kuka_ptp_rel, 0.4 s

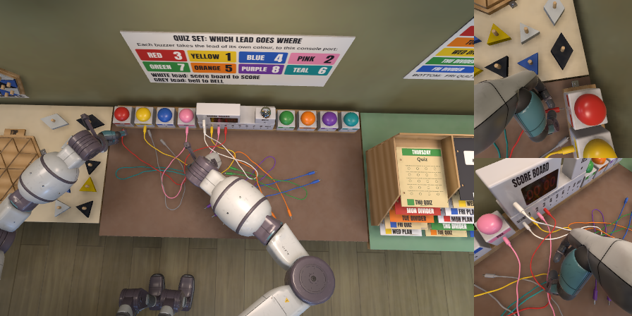R joints 95 59 -91 109 65 -69 124, 690 -246 89, 1 57 -82, 42 -75 -52, 10, tips 24 37 133, 26 80 136, 9 55 93. L joints 69 30 -56 90 42 -84 159, 822 87 42, 47 -58 -67, 10 -72 69, 0, tips 23 -41 133, 28 -65 136, 9 -56 78. Torso joints 492. Base. Camera 469 -406 1236, 22 0 -98, 3 -100 1

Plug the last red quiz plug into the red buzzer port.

R: PTP_REL {A1 -0.01, A2 -0.02, A3 0.00, A4 -0.07, A5 0.03, A6 0.02, A7 -0.05}
R: GRIP(10.2)
L: PTP_REL {A1 0.40, A2 -0.46, A3 0.01, A4 -1.27, A5 0.20, A6 0.26, A7 -1.08}
